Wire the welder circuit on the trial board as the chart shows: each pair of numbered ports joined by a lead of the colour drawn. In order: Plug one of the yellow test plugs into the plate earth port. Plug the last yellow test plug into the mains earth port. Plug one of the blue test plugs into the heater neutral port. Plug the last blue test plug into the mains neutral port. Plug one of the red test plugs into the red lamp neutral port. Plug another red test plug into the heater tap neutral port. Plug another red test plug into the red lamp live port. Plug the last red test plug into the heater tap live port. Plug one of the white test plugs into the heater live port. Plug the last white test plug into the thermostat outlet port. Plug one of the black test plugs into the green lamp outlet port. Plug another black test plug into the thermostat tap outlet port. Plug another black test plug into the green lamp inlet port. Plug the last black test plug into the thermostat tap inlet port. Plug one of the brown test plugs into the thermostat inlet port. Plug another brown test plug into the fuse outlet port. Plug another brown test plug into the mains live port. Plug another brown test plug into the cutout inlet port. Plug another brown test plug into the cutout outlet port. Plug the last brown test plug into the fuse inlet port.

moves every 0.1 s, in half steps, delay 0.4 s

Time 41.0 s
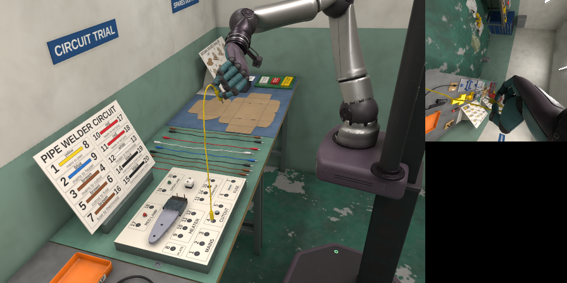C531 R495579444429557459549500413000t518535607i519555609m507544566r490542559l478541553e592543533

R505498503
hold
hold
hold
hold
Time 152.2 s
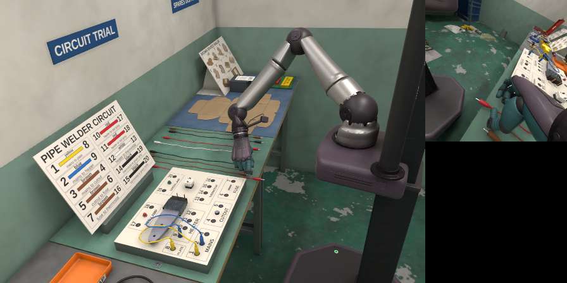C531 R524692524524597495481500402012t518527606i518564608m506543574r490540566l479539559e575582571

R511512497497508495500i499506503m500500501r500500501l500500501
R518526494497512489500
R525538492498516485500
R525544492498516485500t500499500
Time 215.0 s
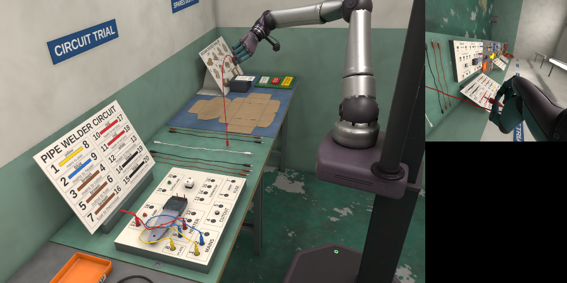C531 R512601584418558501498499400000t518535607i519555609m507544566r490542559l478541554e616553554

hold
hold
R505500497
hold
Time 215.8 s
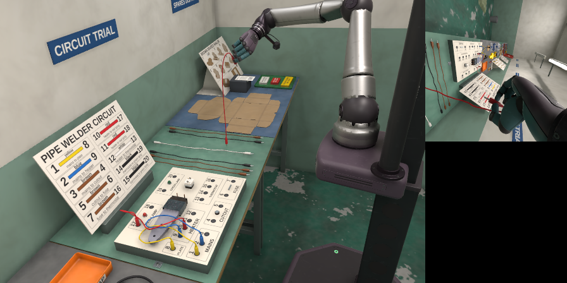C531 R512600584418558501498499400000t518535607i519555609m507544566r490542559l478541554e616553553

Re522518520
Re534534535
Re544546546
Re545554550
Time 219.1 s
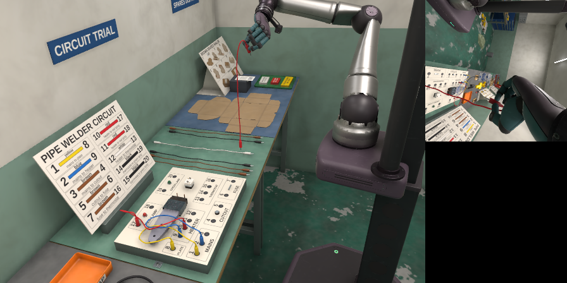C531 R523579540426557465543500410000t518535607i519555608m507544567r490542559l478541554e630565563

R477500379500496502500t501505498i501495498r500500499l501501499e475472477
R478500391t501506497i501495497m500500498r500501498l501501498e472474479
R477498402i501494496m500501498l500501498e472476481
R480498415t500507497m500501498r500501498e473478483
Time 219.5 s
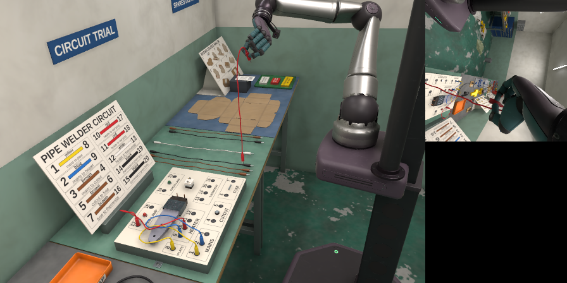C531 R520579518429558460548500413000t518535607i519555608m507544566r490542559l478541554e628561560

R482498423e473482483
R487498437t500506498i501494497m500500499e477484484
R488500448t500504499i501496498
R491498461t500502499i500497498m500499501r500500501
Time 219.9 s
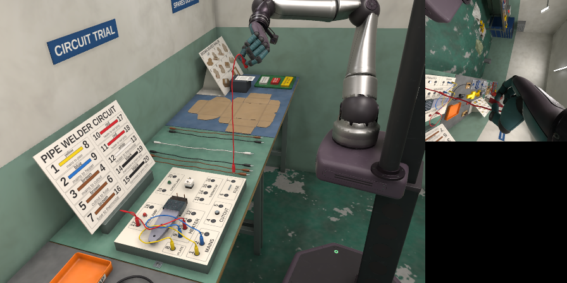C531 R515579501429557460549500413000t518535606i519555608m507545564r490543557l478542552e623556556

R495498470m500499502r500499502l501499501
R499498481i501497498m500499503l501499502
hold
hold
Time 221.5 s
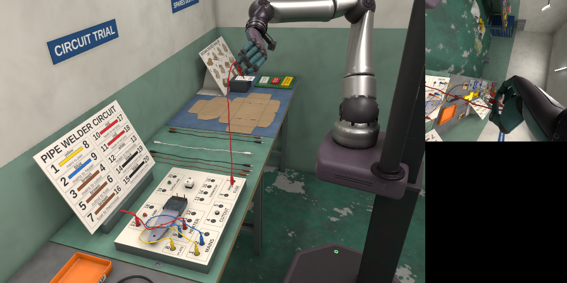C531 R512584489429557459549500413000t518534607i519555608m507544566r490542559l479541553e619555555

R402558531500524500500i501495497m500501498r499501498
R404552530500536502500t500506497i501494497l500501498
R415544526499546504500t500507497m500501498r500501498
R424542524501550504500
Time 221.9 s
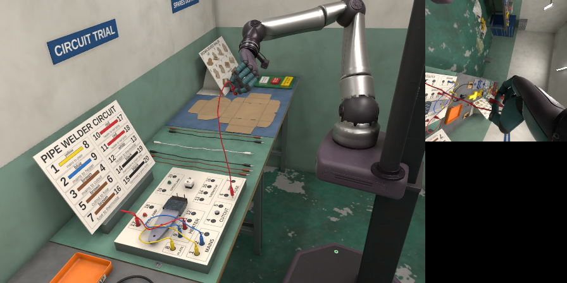C531 R503598493428557460548499412000t518535606i519555608m507544566r490542559l479541553e609557559

R425544518501552504500
R423548512501552504500t501506497i501493496m500500499
R419558501500552502500
R414568491500550502500
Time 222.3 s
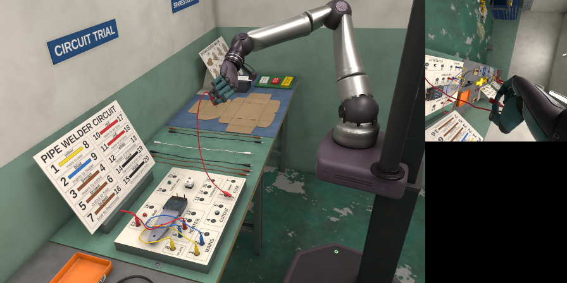C531 R487607498420556477528499404000t518535606i519555608m507545563r490543557l478542551e601558560

R411578478500550502500
R408588465500548502500
R406594454500544502500
R407598450498540501500
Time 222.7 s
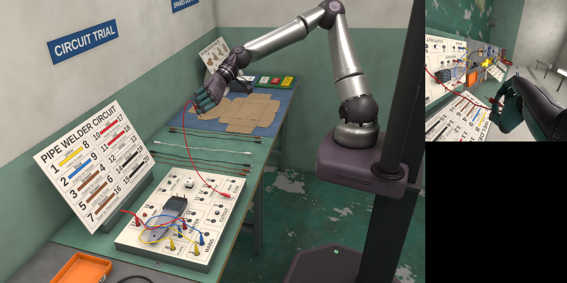C531 R473616500417555501499499400000t518535606i519555608m507545563r490543556l478542551e592557557

R409600451495530503500e363576480
R413602453489520503500
R416606458482504506500
R419608461473492508500
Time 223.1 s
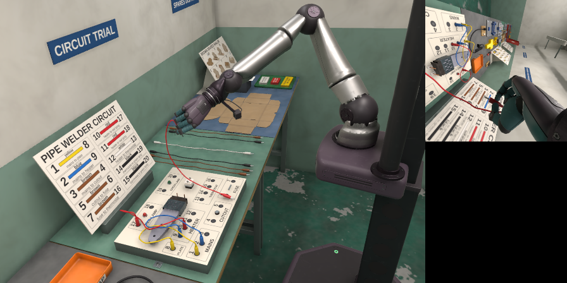C531 R457632494419555521474499403000t518535606i519555608m507545563r490543556l478542551e572561551

R421610462469480509500
R424610467467472510500
R433608473468466511500
R447602483473464510500
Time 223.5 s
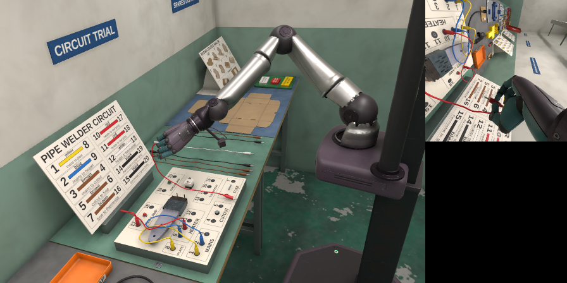C531 R442650487419555521469490406000t518535606i519555608m507545563r490543556l478542551e552583555

R468582494482466506500
R487560503491470504500e499594489
R499532506e496542491
R501514504498490501500t500504498i501495497
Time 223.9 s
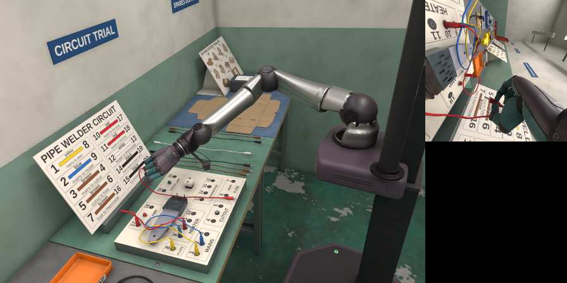C531 R430668480415553497486473405000t518535606i519555608m507545563r490543556l478542551e544622560

Rt500502499i501497498m500500501
Rm500499503r500499501l500499501
Rt500503499r500499502l500499502
Rm500499503
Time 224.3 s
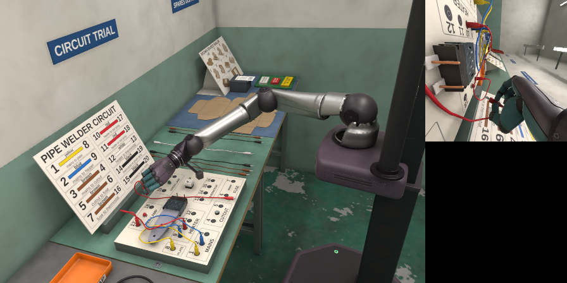C531 R428676480416552484499469405000t518535606i519555608m507545563r490543556l478542551e544634559

hold
hold
R502494500
hold
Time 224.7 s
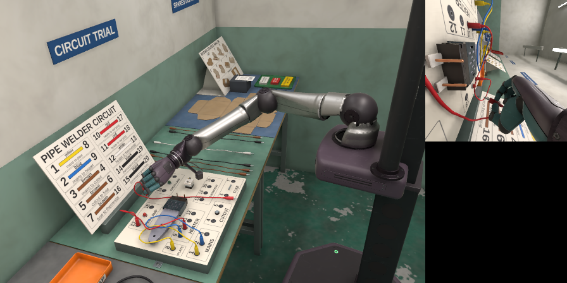C531 R428676480416552483499469405000t518535607i519555608m507544566r490542558l478541553e544634559

hold
hold
hold
R501506496513500499500t500504498i500496498
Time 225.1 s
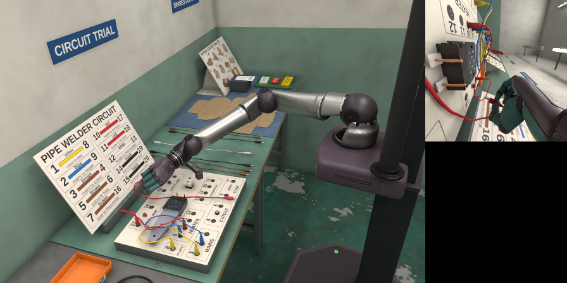C531 R428676480416551483499469405000t518535607i519555608m507544567r490542558l478541553e544634559

R500512494525500500500m500501499
R499518489535500500500
R499520489537500501500m500500499r500500499l501500499
R499522489537500501500m500500499
R500524492533500500500
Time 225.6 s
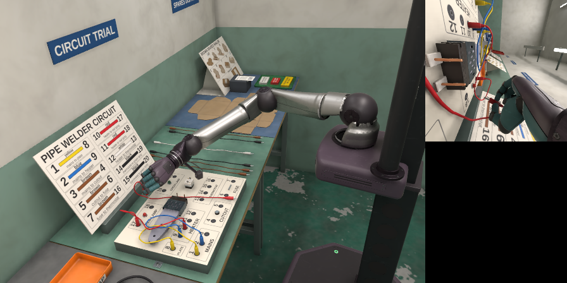C531 R428676479416553486500474403000t518535606i519555608m507544566r490542558l478541553e542630558

R501522494523500500500
R500518498m500500499l500501500
R502512500
hold
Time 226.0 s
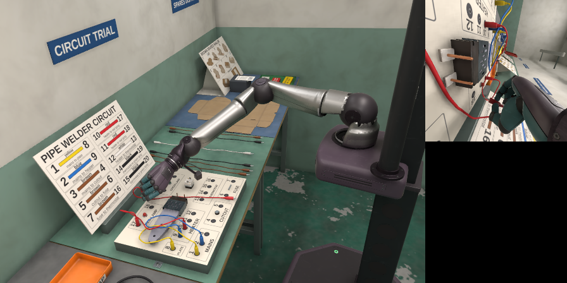C531 R427681478416554497500494400000t518535606i519555608m507544565r490542558l479541552e538619552

hold
hold
R504500501
R506502501
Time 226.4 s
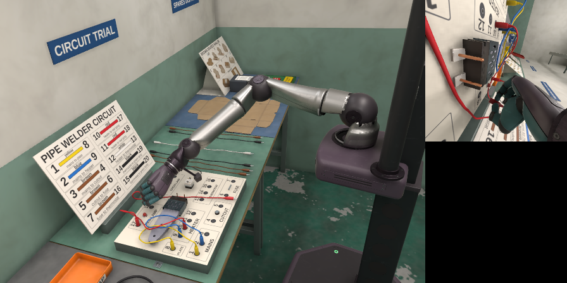C531 R427683478416554500500499400000t518535606i519555608m507544564r490542558l478541552e536617550

R508504502
R508506502
R508508502
R508508502
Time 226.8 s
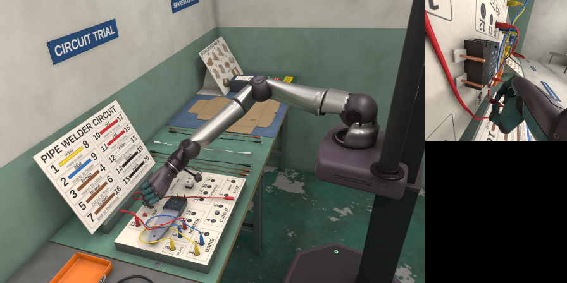C531 R427684478416554500500499400000t518535606i519555608m507544564r490542558l478542552e536618550

R508508502
R508506502
R508504502
R508504502
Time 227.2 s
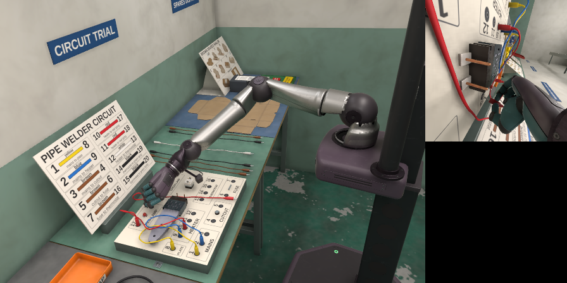C531 R428685478416554500500499400000t518535606i519555608m507544564r490542558l478542552e537619551

hold
R506502500
R508502500t501505498i501495497
R510502500t501506497i501494496r499501499l500500499
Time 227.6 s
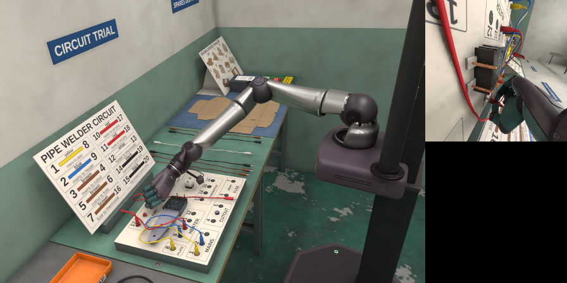C531 R429686478416554500500499400000t518535606i519555608m507544564r490542558l478542552e537620551

R512502501t502507497m500500499
R513502499t502508497i502492496r500501499
R515502500t502508496i502492495
R515502500t502509496i502491495m500501499r500500499
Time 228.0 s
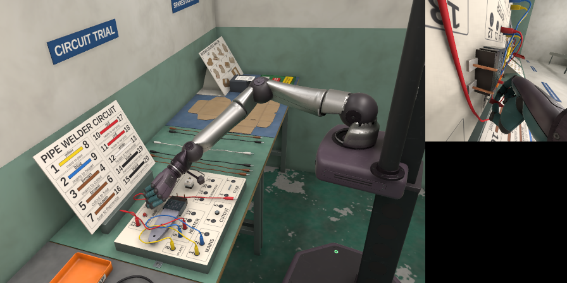C531 R429686478416554500500499400000t517535606i519555608m507544564r490542557l478542552e537620552

R512502501i501491494
hold
R505504503
R503504505500500498500
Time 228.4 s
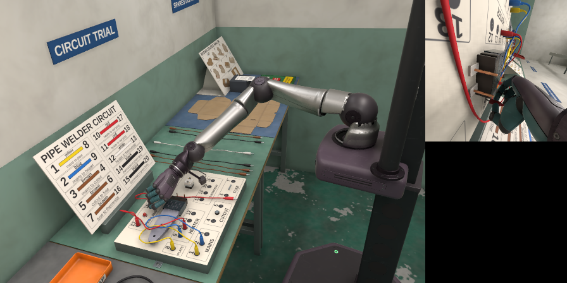C531 R431687478416554500500499400000t518535606i520555609m507545563r490543556l478542551e538620553

R500506502500500490500
R498506501501500480500
R499506498501500471500
R501504496500500467500
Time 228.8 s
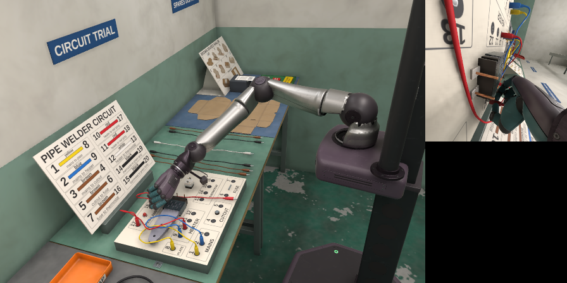C531 R432687478416554500500499400000t517535606i519555609m507545562r490543556l478542551e538620553

R502502499500500465500
R502500500500500465500
R501500502500500475500
R501500502500500485500
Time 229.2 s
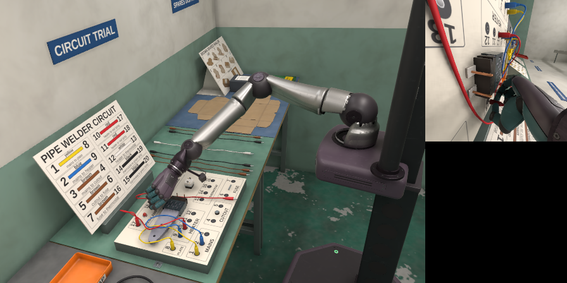C531 R432688478424565500500500400000t517535606i519556609m507545562r490543556l478542551e535611547

hold
hold
hold
R504500499t501509495
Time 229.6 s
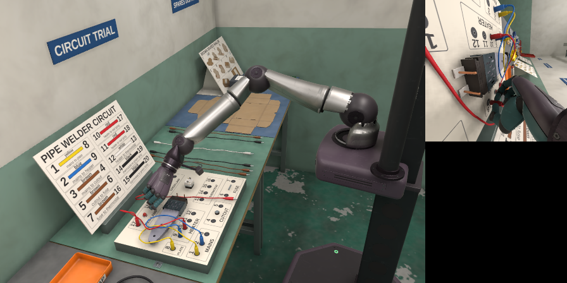C531 R432689478435576500500500400001t517535607i519556609m507545562r490543556l478542551e532604540

R504498499t501505497i501495496m500499503r500499502l500499501
Rt500499499i499504498m500499506r500499504l501499503
R504496501500502498500t500494500i498509499m500498508r500497507l501498507
R502492500497508487500t500493501i499510500m499500506r500498508l500499504
R500488500494514474500t500494501i499507501m499500506r500499507
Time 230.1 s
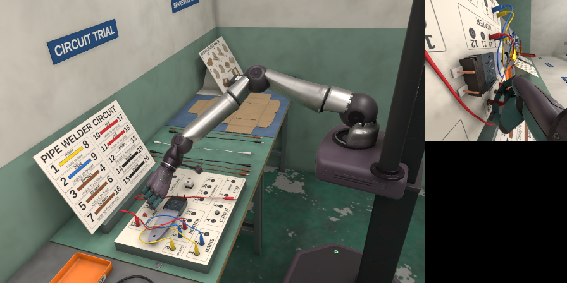C531 R432689478436576500500499400001t518535607i519556609m507545563r490543556l478541551e532604539

R496484499493520463500t500498500i499502500r500501505l500500502e483462434
R496482499492522457500r500501504
R494482499494524457500
R496482499492524457500l501500501
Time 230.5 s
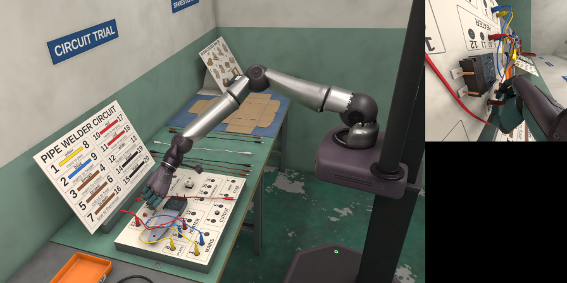C531 R432688478439579501497499400010t518529607i518565608m506544571r490540564l478539557e531602537

R496482501492524457500m501500501
R495482503492524457500r500500499
R495484503492524457500r500500498l500500501
R496486501494522459500
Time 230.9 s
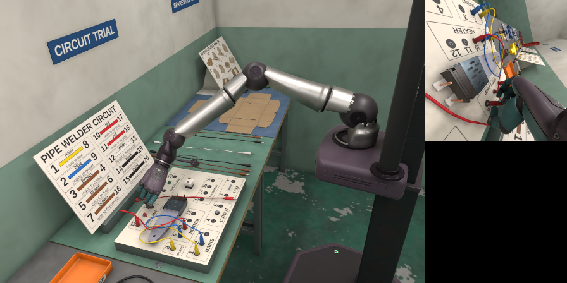C531 R432687478459591503484497401011t518528606i517566608m506544574r490540568l478539559e529597525

R498490501495516470500
Rm499500500r500500499
hold
hold
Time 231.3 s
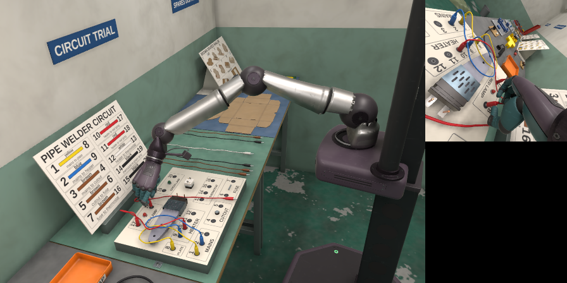C531 R432684478483599503470498405011t518528606i517566608m507543575r490541567l479539559e525601517

hold
hold
hold
hold
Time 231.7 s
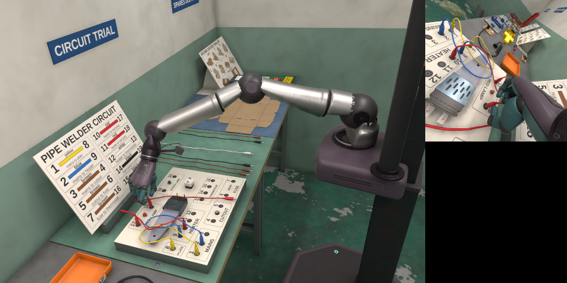C531 R432684478494600502465499406011t518528606i517566607m506543574r490541566l479539560e524603515

R501500502
hold
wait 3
R501498502t500505500i501495500
R500500506
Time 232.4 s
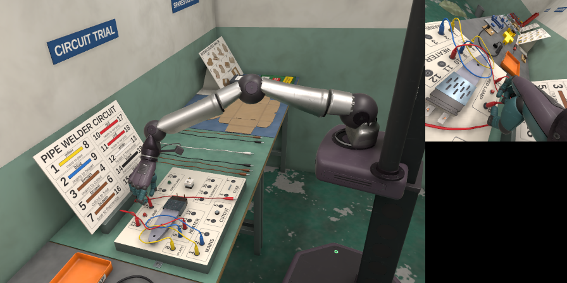C531 R432684478493600502465499406011t518528606i517566607m506543574r490541566l479539560e524604515

Ri501495500
R501500504i500495500
Rt500501500i500495500
Rt500502500i500495500
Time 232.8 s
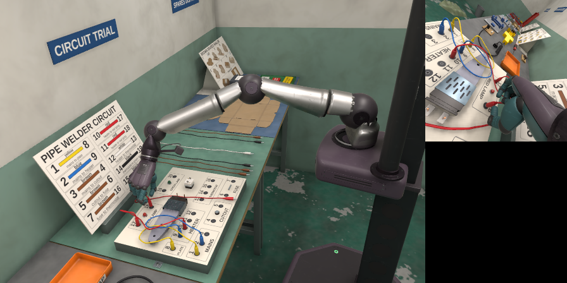C531 R431684478493600502465499406008t518531606i518563608m506543574r490541566l479539560e524604515

Rt500503500i501495500
Rt500503500i501495500
R507500498t500503500i501495500
R511502497t500503500i500499500
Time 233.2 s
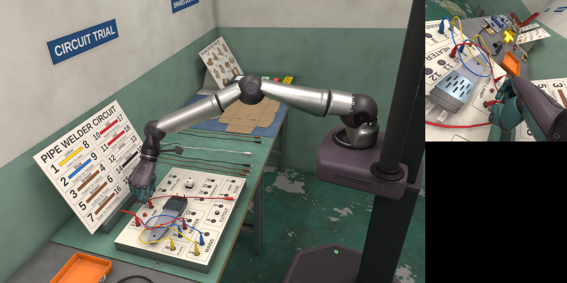C531 R431684479493600502465499406002t518534606i518557608m506543574r490541566l479539560e524604515

R513508499t500503498i500495497m500500499r500500499l500500499
R510512500t501509495i502490494m500500497r500500497l500500497
R503514503t502512492i503486491m500500497l501500497
R500516502m500500497r500500497
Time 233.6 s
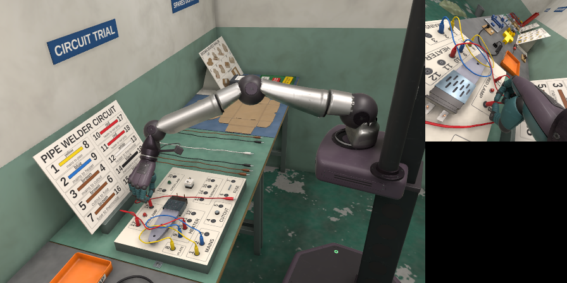C531 R431684479493600502465499406000t517536607i519553609m506543574r490541566l479539560e524604515

R500516498m500500497r500500497l501501498
R503516497t502513493m500500497r500500497l500500498
R507516496m500500497r500500497l500500498
R511516499m500500497r500500497l500500498
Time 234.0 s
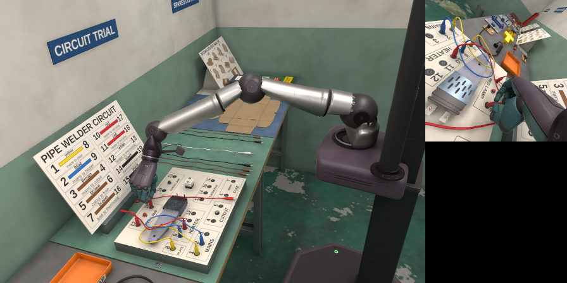C531 R432685479493600502465499406000t517536606i519553608m506543571r490540564l479539557e524604516

R512518501
R511518507m500500497r500501497l500501498
R506516508
R502512507
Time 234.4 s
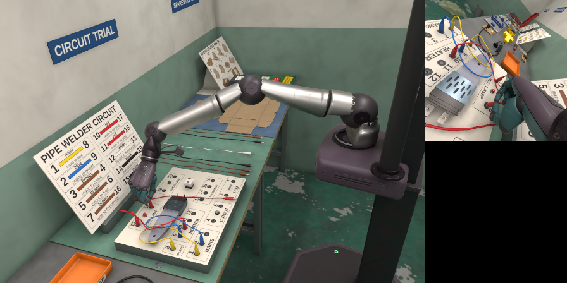C531 R432685478493600502465499406000t518536605i519553608m506544567r490540560l479540555e524604515

R501510504m500501499r499501499l500501499
R501510502
R502510500
Rr500501499
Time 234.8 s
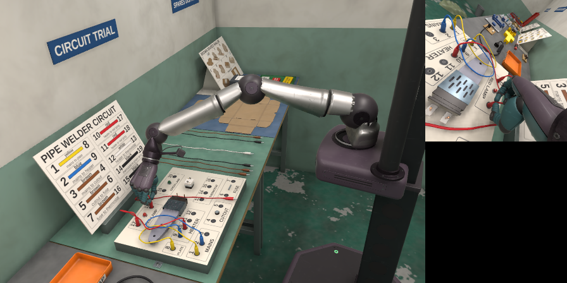C531 R432686478493600502465499406000t518536606i519553608m506544564r490541557l479541552e524604516

hold
hold
R503506503t501511494i502489493r500501500
R503502503t501504498i501498497m500498503r500499502l501498502
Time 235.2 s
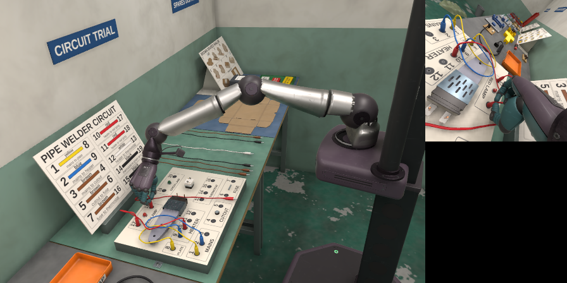C531 R432686478493600502465499406000t518536606i519553608m506545563r490542557l478542551e524605515

Rt500495500i499509499m500498508r500498505l501498507
R504500501t499492502i498512500m500500507r500498509l500499505
Rt499490503i498512501m500500508l500499503
R504496499t500495501i499505501m500501508l500500502
R504486501t500499499m500501507r500500502
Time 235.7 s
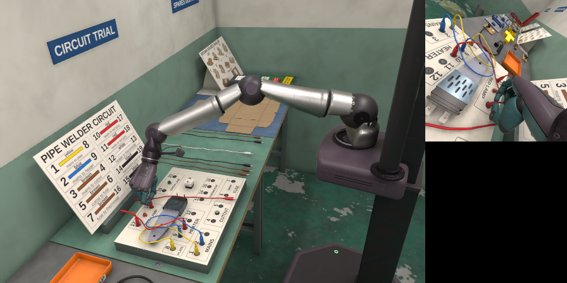C531 R432687478493600502465499406000t518536605i520554607m506543565r490542557l479540553e524605515

R504474501t500501499m500502505l500500502
R502454500
R502440499
R500430498m500500499
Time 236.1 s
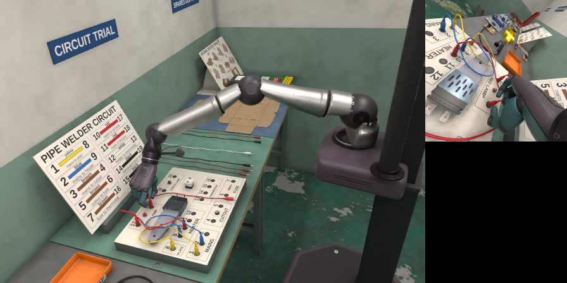C531 R432687478493600502465499406012t518527607i518566608m506543575r490540565l478539558e524604516

R502430499m500500498l501500500
R502438500
R502450500m500499498
R502468500m500499498
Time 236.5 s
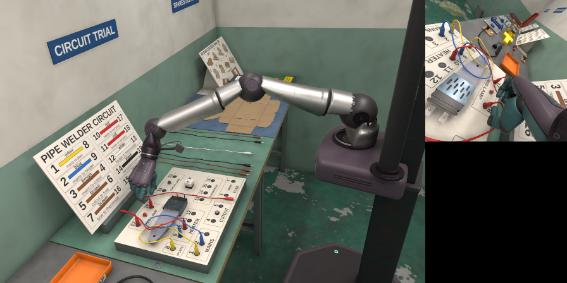C531 R432680478493600502465499406012t518528606i518566608m506545578r490540566l478539559e525600515

hold
hold
hold
hold
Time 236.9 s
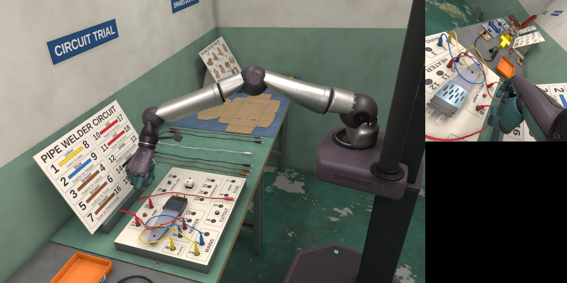C531 R432670478493600502465499406011t518528606i518566608m506544576r490540566l479539559e527596515

R524498502499498498500t500501500i500499500
R550498504498498493500
R584498509497496487500
R611498509494494482500
R627500511495492480500
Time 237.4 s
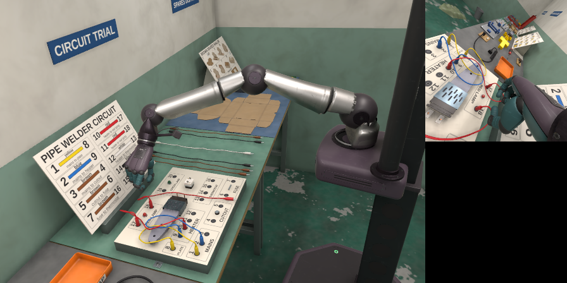C531 R432669478494600502465499406011t518528606i518566608m506544575r490540566l479539559e527595515

R633500511493492478500
R635500511493492478500
R635502511493492478500
R635504511493492478500
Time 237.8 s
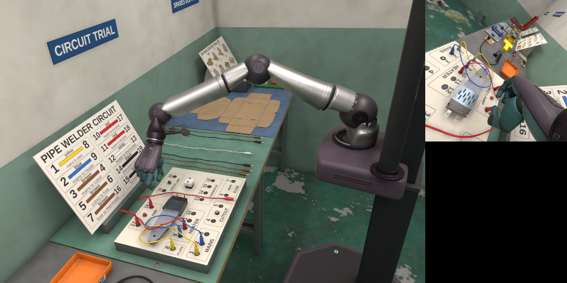C531 R445669479501600499467500405010t518529606i518565608m506544575r490540566l479539559e533584522

R631506510493492480500
R619518509494494482500
R603532507495494486500
R583548504e510496517
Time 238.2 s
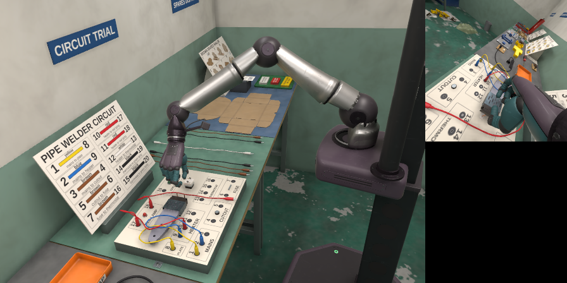C531 R468669481513599496472500404010t518529606i518565608m506544575r490540566l479539559e541574529

R567556504
R550552504
R538542503
R524524502
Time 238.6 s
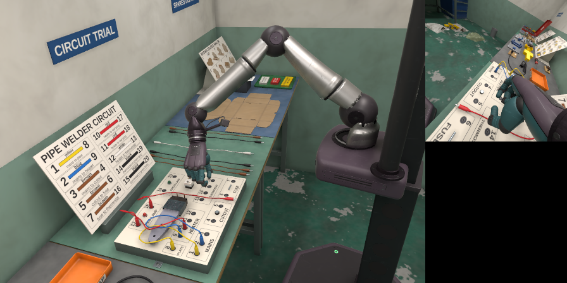C531 R487673482522597494475499403010t518529606i518565608m506544575r490540566l479539559e547570534

hold
hold
hold
R502500500
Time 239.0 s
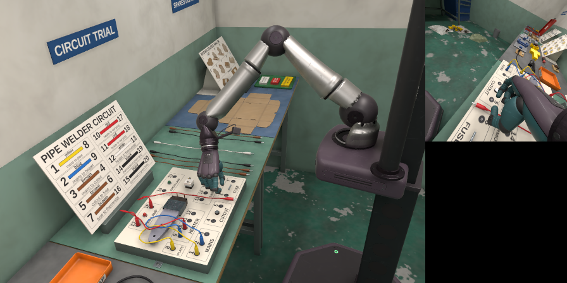C531 R495681482523597494476499403010t518529606i518565608m506544575r490540566l479539559e547572536

hold
R506504501499500498500
R510512500498500493500
R517526498497500487500
R521538497496502484500
R521544497498502485500
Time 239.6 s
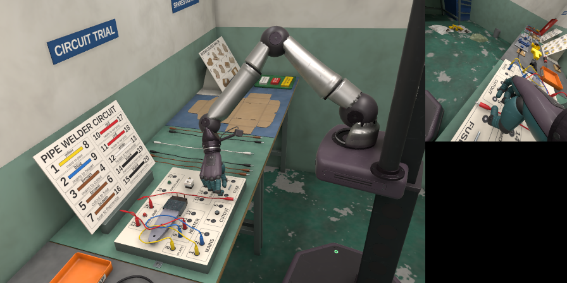C531 R496682482523597494476499403010t518529606i518565608m506544575r490540566l479539559e546572536

R516542500
R510536500499500496500
R504526499
R502518500
